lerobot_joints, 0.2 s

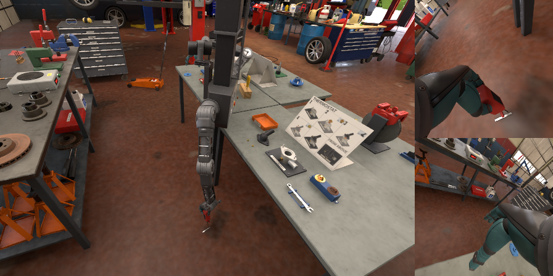R joints 46 131 -18 124 123 -65 16, 353 -419 1075, 0 0 -100, 100 0 0, 96, tips 15 -12 123, 21 106 124, 4 106 125, -13 107 122. L joints -12 39 -88 39 63 34 -12, -38 406 195, -17 12 -98, -80 57 21, 36, tips 14 -21 124, 20 -71 125, 4 -72 125, -13 -64 122. Torso joints 147. Base. Camera -215 1250 1670, 18 -76 -63, -96 -27 4
{"right_j1.pos": 45.7, "right_j2.pos": 131.2, "right_j3.pos": -17.8, "right_j4.pos": 123.6, "right_j5.pos": 123.4, "right_j6.pos": -64.6, "right_j7.pos": 16.0, "right_grip.pos": 100, "right_thumb_x.pos": 15.0, "right_thumb_y.pos": -12.1, "right_thumb_z.pos": 123.1, "right_index_x.pos": 21.1, "right_index_y.pos": 105.7, "right_index_z.pos": 124.2, "right_middle_x.pos": 3.9, "right_middle_y.pos": 106.3, "right_middle_z.pos": 125.3, "right_ring_x.pos": -12.5, "right_ring_y.pos": 106.7, "right_ring_z.pos": 121.6, "left_j1.pos": -11.8, "left_j2.pos": 38.7, "left_j3.pos": -88.1, "left_j4.pos": 39.3, "left_j5.pos": 63.4, "left_j6.pos": 34.1, "left_j7.pos": -12.1, "left_grip.pos": 37, "left_thumb_x.pos": 14.5, "left_thumb_y.pos": -21.0, "left_thumb_z.pos": 124.4, "left_index_x.pos": 20.1, "left_index_y.pos": -71.3, "left_index_z.pos": 125.1, "left_middle_x.pos": 4.1, "left_middle_y.pos": -72.0, "left_middle_z.pos": 125.3, "left_ring_x.pos": -12.5, "left_ring_y.pos": -64.3, "left_ring_z.pos": 121.7, "t1.pos": 147.1, "forward.pos": 0.0, "left.pos": 0.0, "turn_left.pos": 0.0}

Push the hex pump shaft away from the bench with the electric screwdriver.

{"right_j1.pos": 45.6, "right_j2.pos": 131.2, "right_j3.pos": -17.7, "right_j4.pos": 123.6, "right_j5.pos": 123.4, "right_j6.pos": -64.5, "right_j7.pos": 16.1, "right_grip.pos": 100, "right_thumb_x.pos": 14.9, "right_thumb_y.pos": -12.0, "right_thumb_z.pos": 123.1, "right_index_x.pos": 21.1, "right_index_y.pos": 105.6, "right_index_z.pos": 124.2, "right_middle_x.pos": 3.9, "right_middle_y.pos": 106.3, "right_middle_z.pos": 125.3, "right_ring_x.pos": -12.5, "right_ring_y.pos": 106.7, "right_ring_z.pos": 121.6, "left_j1.pos": -11.6, "left_j2.pos": 38.9, "left_j3.pos": -88.5, "left_j4.pos": 38.5, "left_j5.pos": 62.7, "left_j6.pos": 34.5, "left_j7.pos": -10.8, "left_grip.pos": 22, "left_thumb_x.pos": 18.4, "left_thumb_y.pos": -60.0, "left_thumb_z.pos": 109.8, "left_index_x.pos": 19.8, "left_index_y.pos": -45.4, "left_index_z.pos": 116.1, "left_middle_x.pos": 4.5, "left_middle_y.pos": -56.7, "left_middle_z.pos": 120.1, "left_ring_x.pos": -12.1, "left_ring_y.pos": -66.3, "left_ring_z.pos": 122.2, "t1.pos": 147.2, "forward.pos": 0.0, "left.pos": 0.0, "turn_left.pos": 0.0}
